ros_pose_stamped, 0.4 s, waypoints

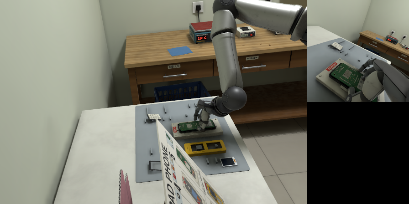R 410 -272 845, 48 -8 -88, -17 -98 -1, 31, tips 13 9 91, 13 69 91, 6 36 59, -8 35 52. Base. Camera 696 491 1418, -16 -85 -50, -97 24 -9
pose: {position: {x: 0.4103, y: -0.2717, z: 0.8446}, orientation: {x: 0.965, y: -0.086, z: 0.248, w: 0.017}}
gripper: {position: 0.0306}
thumb: {thumb_x: 0.0130, thumb_y: 0.0094, thumb_z: 0.0909}
index: {index_x: 0.0132, index_y: 0.0693, index_z: 0.0915}
middle: {middle_x: 0.0057, middle_y: 0.0358, middle_z: 0.0587}
ring: {ring_x: -0.0083, ring_y: 0.0352, ring_z: 0.0516}
base: {forward: 0.0000, left: 0.0000, turn_left: 0.000}

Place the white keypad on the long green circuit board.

pose: {position: {x: 0.3984, y: -0.2699, z: 0.8694}, orientation: {x: 0.965, y: -0.086, z: 0.248, w: 0.017}}
gripper: {position: 0.0312}
thumb: {thumb_x: 0.0131, thumb_y: 0.0094, thumb_z: 0.0908}
index: {index_x: 0.0133, index_y: 0.0690, index_z: 0.0914}
middle: {middle_x: 0.0057, middle_y: 0.0369, middle_z: 0.0616}
ring: {ring_x: -0.0083, ring_y: 0.0340, ring_z: 0.0548}
base: {forward: -0.0001, left: 0.0001, turn_left: 0.000}
